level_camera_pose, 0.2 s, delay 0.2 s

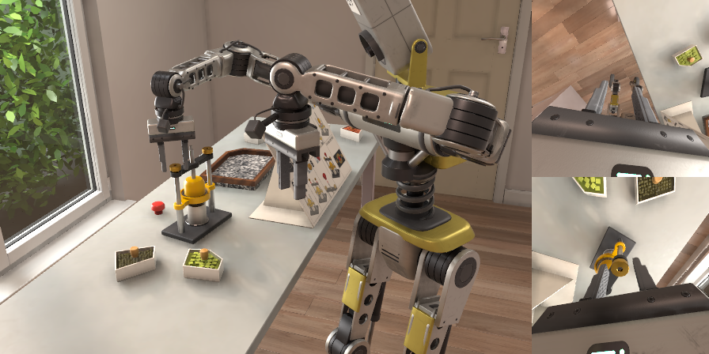R -246 546 1343, 0 100 0, -98 0 -20, 43. L 35 436 952, 0 100 0, -49 0 87, 43. Base. Camera 1633, -1 40 92, 100 3 0
R439636586500600500402500480043 L509609488500600500451500587043 B500500500

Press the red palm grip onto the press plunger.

R428626588500600500402500479066
